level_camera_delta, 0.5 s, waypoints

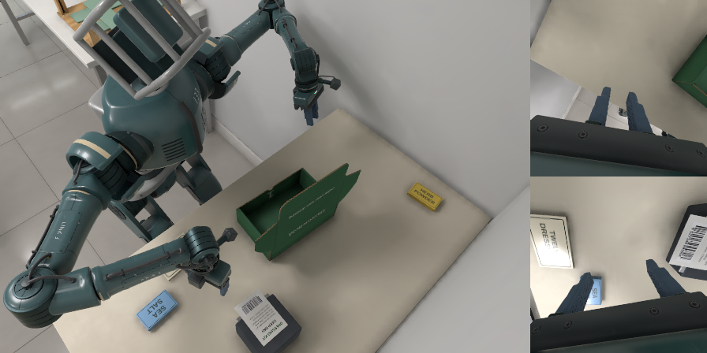R -116 935 332, -3 100 -1, 89 2 -46, 82. L 175 911 860, 23 96 -13, -50 0 -87, 26. Base. Camera 1046, 2 82 57, 100 -3 0

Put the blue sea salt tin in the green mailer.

R499500500500501499500 L500500500500500500500 B492499371
